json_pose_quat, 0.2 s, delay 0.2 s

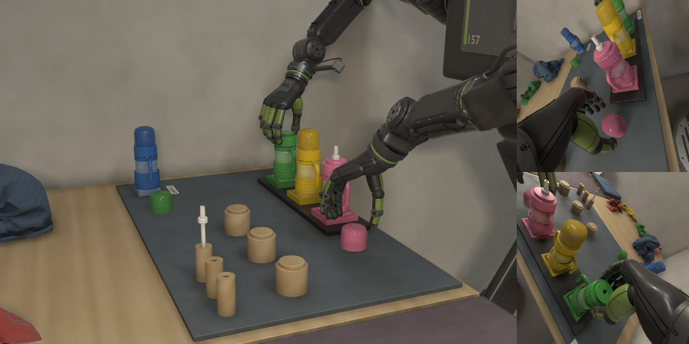R 326 -416 138, 1 -2 -100, 88 47 0, 47, tips 15 16 124, 21 78 125, 4 78 126, -12 71 122, -28 72 109. L 353 -29 72, 0 0 -100, -50 86 -1, 62, tips 15 -8 124, 21 -85 126, 4 -85 126, -13 -86 122, -28 -88 109. Base. Camera 903 904 470, -34 -90 -28, -93 36 -1
{"right": {"position": [0.326, -0.416, 0.138], "rotation": [0.007, 0.515, 0.857, -0.005], "gripper": 0.047, "thumb": [0.015, 0.016, 0.124], "index": [0.021, 0.078, 0.125], "middle": [0.004, 0.078, 0.126], "ring": [-0.012, 0.071, 0.122], "little": [-0.028, 0.072, 0.109]}, "left": {"position": [0.353, -0.029, 0.072], "rotation": [0.001, -0.260, 0.966, -0.002], "gripper": 0.062, "thumb": [0.015, -0.008, 0.124], "index": [0.021, -0.085, 0.126], "middle": [0.004, -0.085, 0.126], "ring": [-0.013, -0.086, 0.122], "little": [-0.028, -0.088, 0.109]}, "base": [0.000, 0.000, 0.000]}

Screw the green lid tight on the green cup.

{"right": {"position": [0.326, -0.416, 0.136], "rotation": [0.005, 0.606, 0.795, -0.004], "gripper": 0.032, "thumb": [0.019, 0.055, 0.112], "index": [0.020, 0.054, 0.120], "middle": [0.004, 0.063, 0.122], "ring": [-0.013, 0.070, 0.122]}, "left": {"position": [0.353, -0.030, 0.072], "thumb": [0.015, -0.008, 0.125]}}
